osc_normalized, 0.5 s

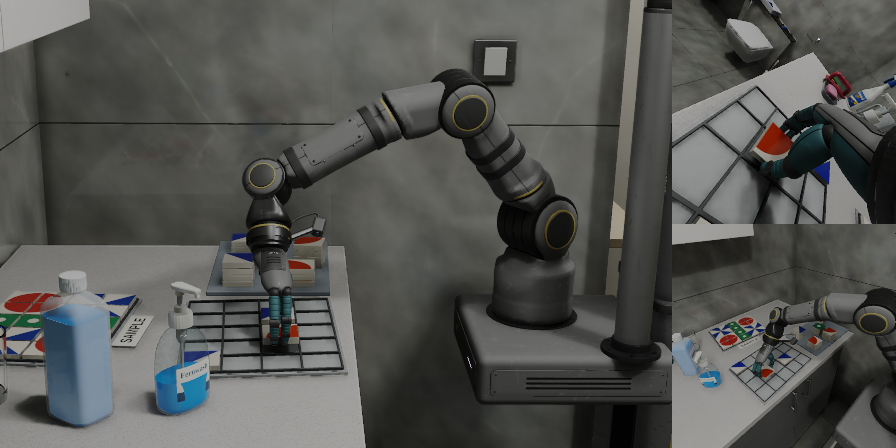R 470 233 945, 0 0 -100, -8 100 0, 46, tips 13 9 105, 18 68 105, 3 68 105. Base. Camera 416 1590 1490, -2 -96 -27, -100 2 1

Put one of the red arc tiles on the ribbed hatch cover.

[0.007, -0.006, -0.088, -0.001, -0.014, -0.014, 0.22, 0.000, 0.000, 0.000, 0.000, 0.000, 0.000, 0.000, 0.000, 0.000, 0.000, 0.000, 0.000]
